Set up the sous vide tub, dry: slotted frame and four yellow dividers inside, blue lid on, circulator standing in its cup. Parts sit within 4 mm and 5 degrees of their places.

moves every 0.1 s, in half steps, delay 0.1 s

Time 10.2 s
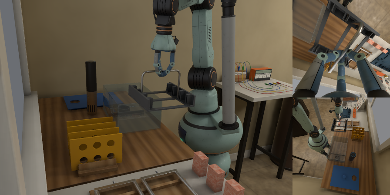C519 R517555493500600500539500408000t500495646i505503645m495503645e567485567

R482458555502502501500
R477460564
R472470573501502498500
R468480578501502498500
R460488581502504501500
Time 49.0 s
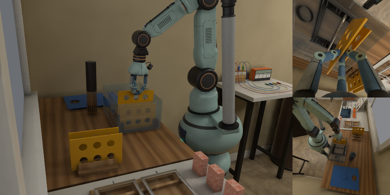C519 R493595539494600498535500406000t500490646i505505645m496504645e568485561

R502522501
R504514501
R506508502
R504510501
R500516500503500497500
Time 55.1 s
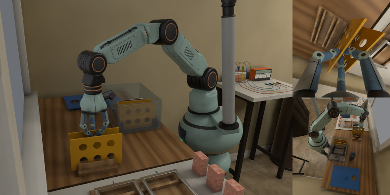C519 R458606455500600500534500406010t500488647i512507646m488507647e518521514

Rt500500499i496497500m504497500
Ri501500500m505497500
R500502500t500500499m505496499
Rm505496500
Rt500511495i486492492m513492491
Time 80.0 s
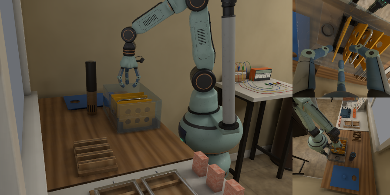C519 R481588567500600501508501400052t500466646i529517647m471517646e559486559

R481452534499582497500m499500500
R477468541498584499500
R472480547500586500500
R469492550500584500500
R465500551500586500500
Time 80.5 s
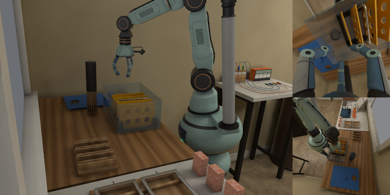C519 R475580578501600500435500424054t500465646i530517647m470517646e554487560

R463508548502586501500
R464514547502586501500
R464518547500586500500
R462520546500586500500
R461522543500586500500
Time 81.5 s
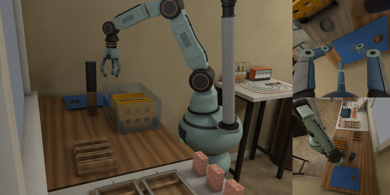C519 R454590602500600499427501568054t500465646i530517647m470517646e530498571

R457528536500586500500
R458528534502586501500
R457528531502584501500
R455530531501586503500
R456530529501586503500
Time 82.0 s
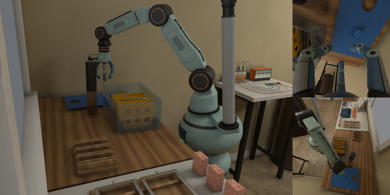C519 R442598611500600500498500600054t500465646i530517647m470517646e518507578

R454532528500588500500
R455536524500586500500
R458540523502586501500
R462546518502582501500
R467554514499580502500
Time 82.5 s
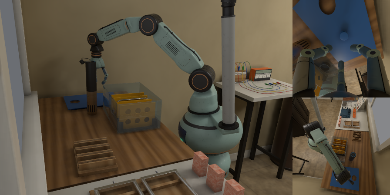C519 R430608618501600500571499570054t500465646i530517647m470517646e506520584

R475556510499564502500
R483550507502544501500
R490536503502524501500
R496520501
R500508500500502500500
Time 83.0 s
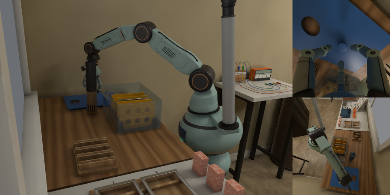C519 R426619619500600500591500540054t500465646i530517647m470517646e501527586

hold
hold
R507486498t500503500i497498500m503498500
R517470493t500512500i490494500m510494500
R534454482500494500500i490494500m510494500
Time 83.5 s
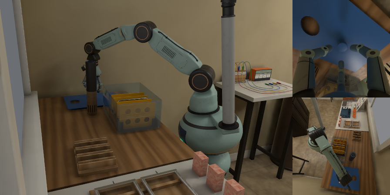C519 R428617619500600500592500540047t500469646i527516647m472516647e503525585

R550442473500486500500t500512500i490494500m510494500
R562436465500470500500t500504499i495497498m505497498
R566438460500456500500t500514494i482490491m518490491
R570440453500446500500t500504499i494497498m505497498
R571444449499442497500t500512495i485491493m515492493
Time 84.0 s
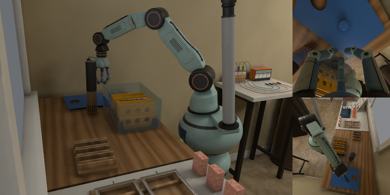C519 R444600609499600501575500567009t500486643i510506642m490506642e519505577

R571450445499440497500t500497502i503502503m497502503
R569456440501438498500t500507497i492495496m509495496
R570462436501438498500t500492504i509506505m491505505
R569468431499440497500
R567476426499440497500
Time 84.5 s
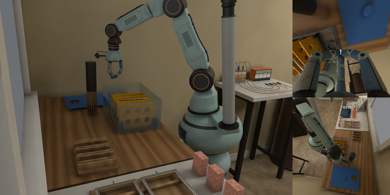C519 R463589592499600501527499596013t500484645i512507644m488507644e539492566

R566484424499438497500
R561498420498438499500i502501501m498501501
R553512423498442499500
R543530435499454497500
R530544451499466497500
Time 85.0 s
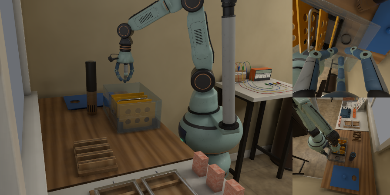C519 R478590572500600501474499597022t500481646i516510646m484509646e555487560

R517546472498480499500
R507544486498490499500
R502530494
R501516498500500500500
R500506500
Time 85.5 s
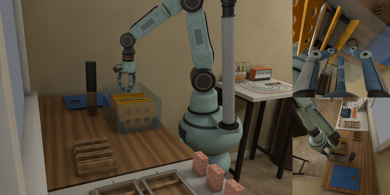C519 R481600568500600500465500594022t500481646i516510646m484509646e552488560

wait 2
R500500500
hold
R500504500
R501512503
R503522503
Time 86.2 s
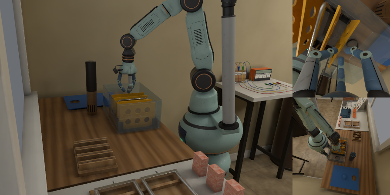C519 R481601568500600500465500594022t500481646i516510646m484509646e552488560

R504530501
R503528499
R503522497
R503512492
R504504489
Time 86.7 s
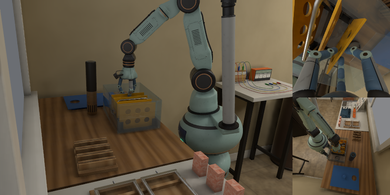C519 R482607567500600500465500594022t500481646i516510646m484509646e548489560

R504500489
R503500491
R503500492
R503500492
Ri500497500
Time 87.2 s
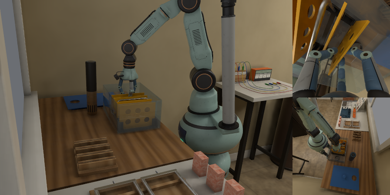C519 R482607566500600500465500594024t500481646i516512647m483512647e549488560

hold
Ri501495499m500495499
hold
Ri501494499m500494499
hold
Ri500495499m500495499
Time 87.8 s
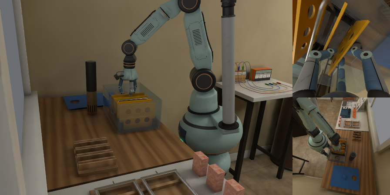C519 R482607565500600500465500594023t500481646i517511647m483511647e549488560

hold
R500500500i500495499
R497500508m500495500
R495500513
R496500511i500499500m500500501
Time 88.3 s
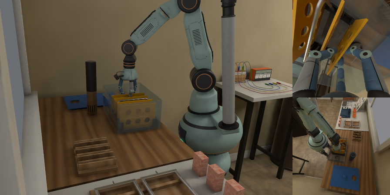C519 R482607566500600500465500594021t500481646i517506646m483506646e549489560

R497494508i500503501m500503500
R499480504m500504500
R499464502t500492500i507507501m493507500
R499448504t500484500i514509500m486509500
R493440512500502500500m487508500
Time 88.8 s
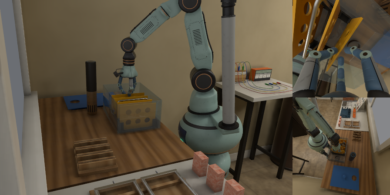C519 R482602568500600500465500594029t500477646i520511647m481511646e553488560

R483440530500512500500
R468448548500524500500
R456462563500538500500i501501500
R448474573500550500500
R442488577501554498500
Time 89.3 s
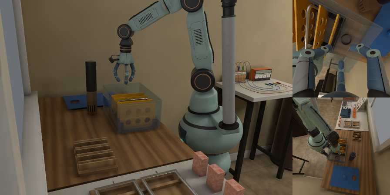C519 R474588580500600500487500599054t500465646i530517647m470517646e549488562

R438500578501556498500
R435512574502558501500
R434522572502558501500
R433528567502558501500
R430536564501558503500
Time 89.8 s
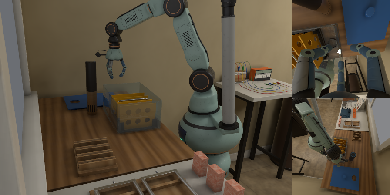C519 R457590600501600500540500592054t500465646i530517647m469517646e530497571

R430542558501556503500
R430548551502556501500
R431556543502556501500
R433562538501554503500
R435568532501544503500
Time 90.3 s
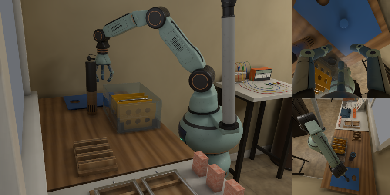C519 R438603615501600500581499558054t500465646i530517647m469517646e511514582

R442570524501532503500
R455564512502518501500
R473546505502506501500
R487528502501502503500
R494514500
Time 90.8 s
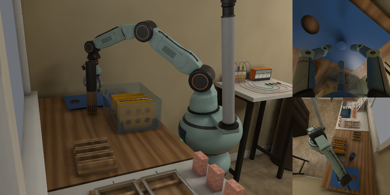C519 R427619620501600500592499540054t500465646i530517647m469517646e502527586

hold
hold
hold
R502508501
R502518501
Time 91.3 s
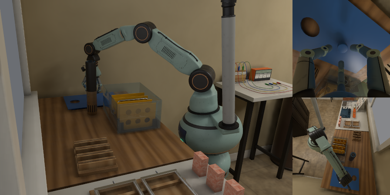C519 R426620620500600500592500540054t500465646i530517647m469517646e501527586

R502528501
R499532502498498499500t500506500i495497500m505497500
R499530502t500512500i490494500m510494500
R501526503t500512500i490494500m510494500
R502516501t500511500i489494500m510494500
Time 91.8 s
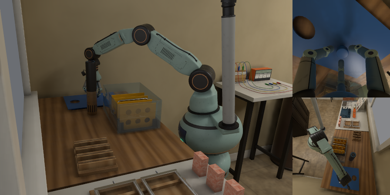C519 R426628620500600500591500541036t500475647i523513647m477513647e500531587

R500508500t500504499i494497498m506497498
Rt500512494i483491491m516491491
Rt500522487i471484480m528484481
R500504500t500525486i468482477m531482478
Rt500519490i473485483m526486484
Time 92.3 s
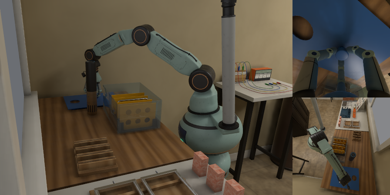C519 R426629620500600500591500541028t500480645i520511646m481511645e499531587

Rt500520489i472484481m527485482
Rt500523487i468482478m530483479
Rt500526485i465480474m533481475
Rt500527483i464480472m535481473
R500498500
R500482500t500527484
R502460501t500524486i466481475m532482477
R511430504t500525486i466480474m533482476
R521408507t500526484i464479472m535481474
R535402510
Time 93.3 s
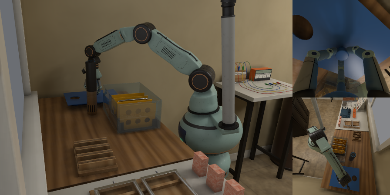C519 R428618621500600500591500541028t500480645i520512646m481511645e504524586

R548402515
R560406517
R569414521
R578420520
R585426518
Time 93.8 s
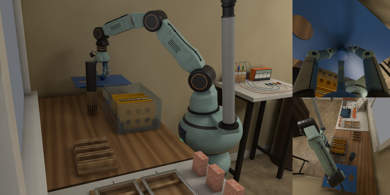C519 R443594625500600500591501541028t500480645i520512646m481511645e519507584

R590432515
R591438512
R593442506501492498500
R589450500501480498500
R578458496501462498500
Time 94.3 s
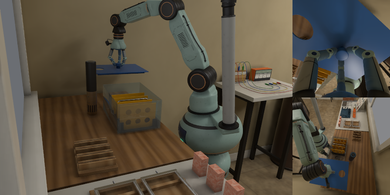C519 R467577628499600500590501544027t500480645i520512646m481511645e538494576

R564468493501448498500
R552474491501438498500
R545480488500436500500
R541482485498434499500
R538482482499434497500
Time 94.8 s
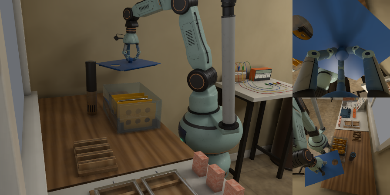C519 R483569626499600500556500583027t500480645i520512646m481511645e549489569

R535482479501434498500
R535484474500432500500
R534486470500434500500
R531486468500436500500
R526488465500434500500t500526485i464478472m536482474
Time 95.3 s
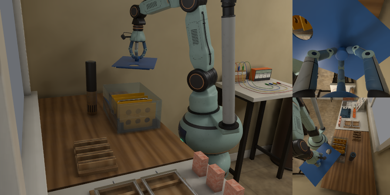C519 R493565619500600500496500600027t500480645i520512646m481511645e558486561

R521490461501434498500
R517492457501432498500
R516492457498434499500
R511494457498436499500
R507496456500434500500
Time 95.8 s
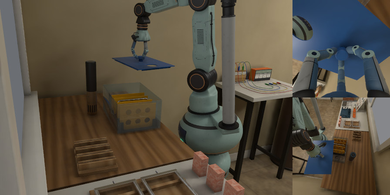C519 R498563608500600500438500579027t500480645i520511646m481511645e567485555

R504498455500434500500
R502500454500434500500
R497500454500434500500
R495502454498434499500
R495502456498434499500
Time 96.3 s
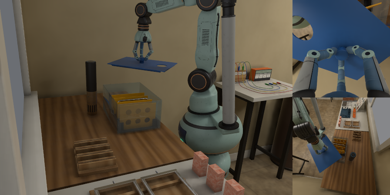C519 R498563595500600501404500528027t500480645i520511646m481511645e573485552

R493504455500434500500
R492506457500434500500
R490506456500434500500
R488508457500434500500
R488510457498436499500
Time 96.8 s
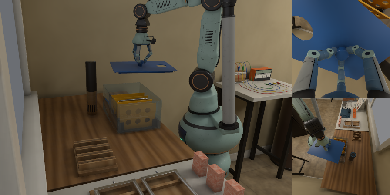C519 R496565583500600501406500466027t500480645i520511646m481511645e577485554

R486510457498434499500
R485512459500434500500
R485514460500434500500i463479471m535482474
R485514460500436500500
R484516462498436499500
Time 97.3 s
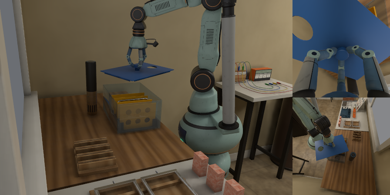C519 R492569572500600501444501417027t500480645i520511646m481511645e575485557

R485520465497436501500
R484522467499434502500
R484524467500434500500
R486532469500434500500
R485540471500438500500
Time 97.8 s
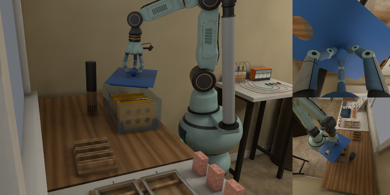C519 R487576562500600501502501400027t500480645i520511646m481511645e569485559

R488542479500452500500
R492540487500468500500
R496530492499482502500
R499514496499492502500
hold
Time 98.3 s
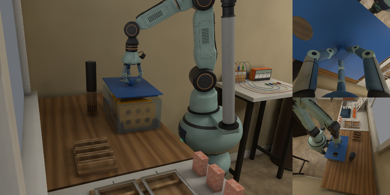C519 R485586558499600500535501406027t500480645i520511646m481511645e564485559

hold
hold
R504502499498500493500
R507506498496502488500
R503510499497502490500
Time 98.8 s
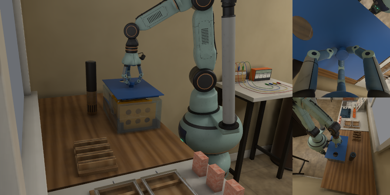C519 R486587557504600499535498406027t500480645i520511646m481511645e562486559

R500510500
R499510502501500498500
R499508502
R492506504
R487502506
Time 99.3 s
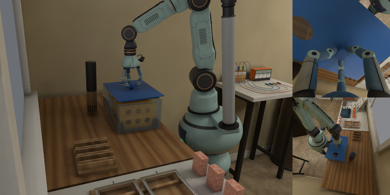C519 R485590558506600499535497406027t500480645i520511646m481511645e559486559

R490504503499500502500
R499508502501500504500
R504510501502500507500
R504508499502500507500
R504506499
